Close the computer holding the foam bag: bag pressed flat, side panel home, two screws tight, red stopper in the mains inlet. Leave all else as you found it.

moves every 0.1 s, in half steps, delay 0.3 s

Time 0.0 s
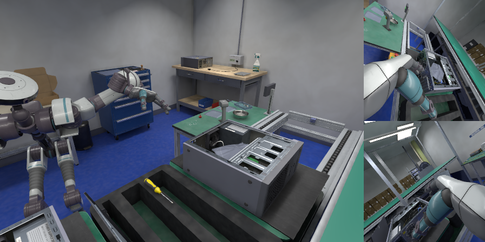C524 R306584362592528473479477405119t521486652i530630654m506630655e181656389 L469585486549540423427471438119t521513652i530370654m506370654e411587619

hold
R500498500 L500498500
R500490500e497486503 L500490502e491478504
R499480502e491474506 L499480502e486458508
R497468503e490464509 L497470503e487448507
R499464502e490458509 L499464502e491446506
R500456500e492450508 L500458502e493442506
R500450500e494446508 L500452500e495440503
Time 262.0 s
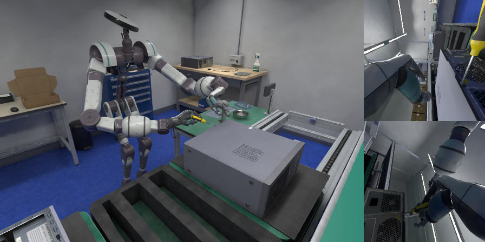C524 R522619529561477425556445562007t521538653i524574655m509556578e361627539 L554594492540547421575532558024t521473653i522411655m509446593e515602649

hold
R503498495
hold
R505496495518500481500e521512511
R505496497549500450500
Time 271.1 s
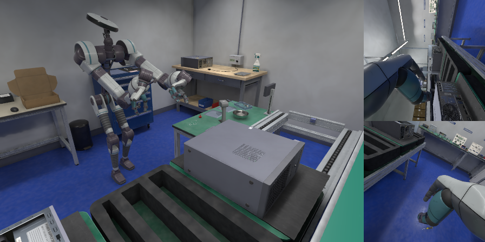C524 R425625581517598495430508429025t521527653i522589655m509554593e374637673 L497594545540547421575532558024t521473653i522411655m509446593e458603702

B452500500
B459500500
B467500500
B476500500
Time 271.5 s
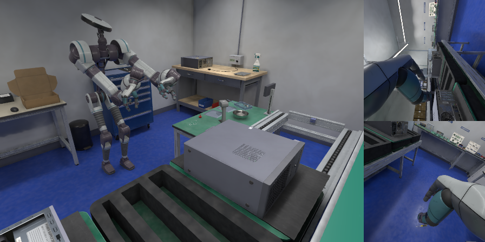C524 R407625598517598495430508429025t521527653i522589655m509554593e356637690 L479593562540547421576532557024t521473653i522411655m509446593e441603718

B486500500
hold
hold
hold
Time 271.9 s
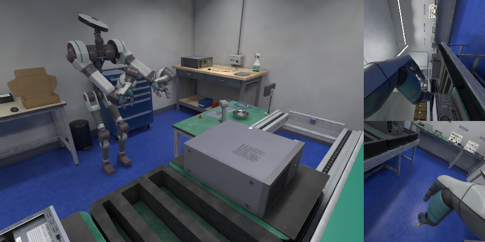C524 R399625605517598495430508429025t521527653i522589655m509554593e349637697 L471593569540547421576532557024t521473653i522411655m509446593e433603726

hold
hold
hold
hold
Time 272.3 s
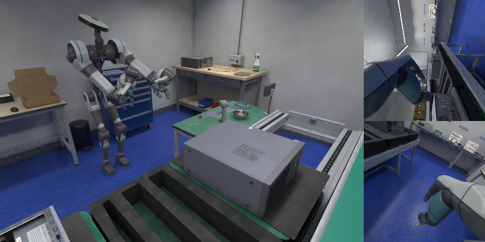C524 R400626604517598495430508429025t521527653i522589655m509554593e349637697 L472595568540547421575532557024t521473653i522411655m509446593e433603726

hold
hold
hold
hold
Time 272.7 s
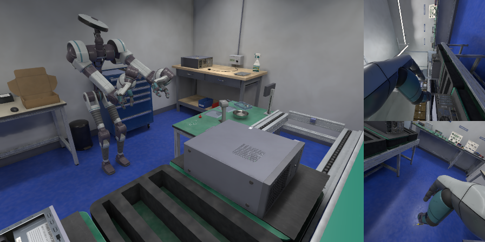C524 R400625605517598495430508429025t521527653i522589655m509554593e349637697 L472594569540547421575532557024t521473653i522411655m509446593e433603726

R500500500
R501504498500498500500
R505510495500494500500
R507518494500490498500
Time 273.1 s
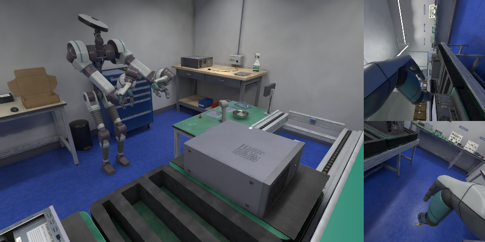C524 R400625605517598495430508429025t521527653i522589655m509554593e349637697 L472594569540547421575532557024t521473653i522411655m509446593e433603726

R508524492498486499500
R512530489497482497500e477520498
R513534488497480495500e472522495
R515542488499476494500e467524498
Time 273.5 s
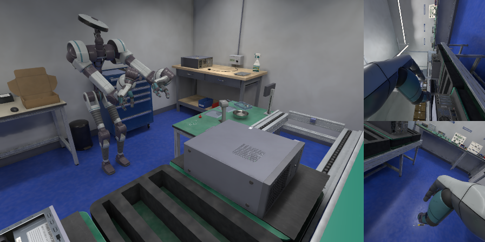C524 R401629604518598496435508424025t521527653i522589655m509554593e347639697 L472594569540547421575532557024t521473653i522411655m509446593e433603726

R520548489498472492500e463526501
R524552490496470491500e459530500
R525558492496466491500e451534502
R526560495495464489500e447534503
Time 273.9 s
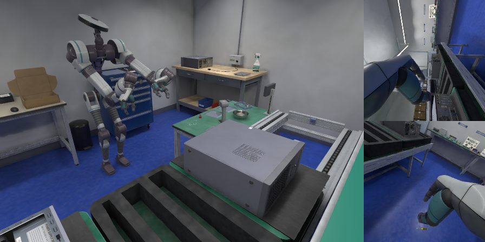C524 R405637601521598498449509414025t521527653i522589655m509554593e340643697 L472594569540547421576532557024t521473653i522411655m509446593e433603726

R525564502496462485500e439536505
R527566509496460483500e434538507
R526566514495460481500e429538506
R526566520496460478500e426536509
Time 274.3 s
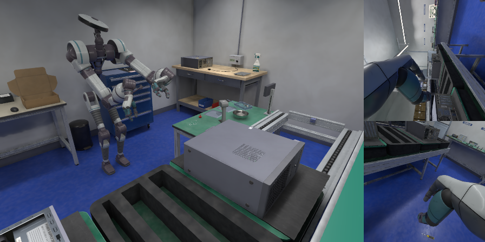C524 R411650601528596501473509404025t521527653i522589655m509554593e330650697 L472594569540547421575532557024t521473653i522411655m509446593e433603726

R522566527496460476500e420536510
R517562535497462472500e414534510
R513558542498464469500e408532511
R508552547498466468500e406528514
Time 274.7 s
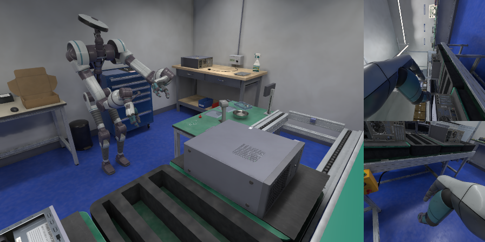C524 R417663605539592508503508400025t521527653i522589655m509554593e315658698 L472594569540547421575532557024t521473653i522411655m509446593e433603726

R499548552499468465500e403526515
R491542554501472463500e398522514
R483534554501476463500e396518514
R474528552502480460500e394512515
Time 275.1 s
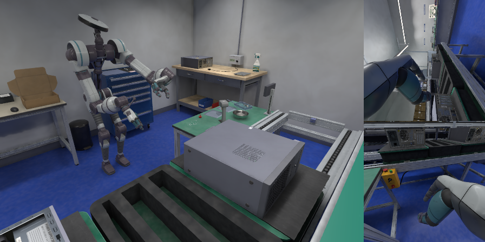C524 R419674615554582518529502404025t521527653i522589655m509554593e296663700 L472594569540547421575532557024t521473653i522411655m509446593e433603726

R464524551504484460500e392508513
R456520544505490462500e391504512
R448520540505496464500e391500510
R441520534506500466500e391494510
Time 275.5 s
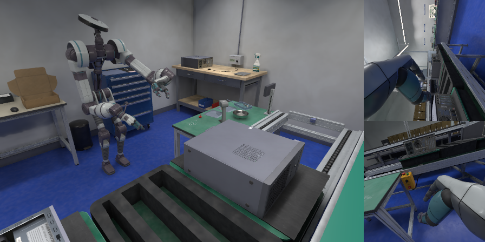C524 R415679627570565528543493410025t521527653i522589655m509554593e275666703 L472594569540547421576532557024t521473653i522411655m509446593e433603726

R430522526506504467500e392488507
R424526518505510470500e394484505
R418534511506516476500e395480502
R413538506508520482500e399476499
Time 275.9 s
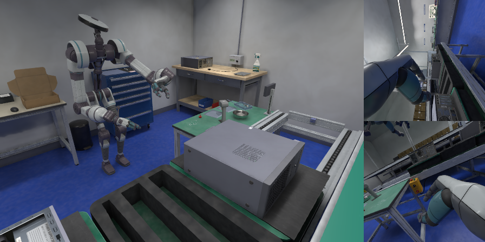C524 R404682634583547530540486410025t521527653i522589655m509554593e254665706 L472594569540547421576532557024t521473653i522411655m509446593e433603726

R407544499507522486500e402472496
R401552494508524490500
R396556490507528496500e412468496
R392560489509530502500e422466502
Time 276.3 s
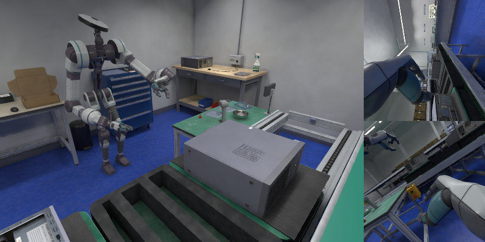C524 R386689635592533520526485405025t521527653i522589655m509554593e234661708 L472594569540547421575532557024t521473653i522411655m509446593e433603726

R392566489510530506500e428466502
R392566489509530510500e433466497
R391568493508528514500e438466500
R393566495508526516500e444468500
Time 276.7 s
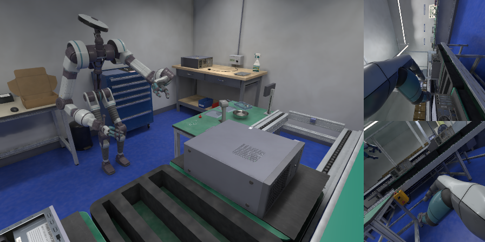C524 R364701631594533502505491401025t521527653i522589655m509554593e216654707 L472594569540547421576532557024t521473653i522411655m509446593e433603726

R396564496508526516500e451468500
R399560501509524518500e456470499
R406554504509522518500e460472498
R414550504507518519500e467476498
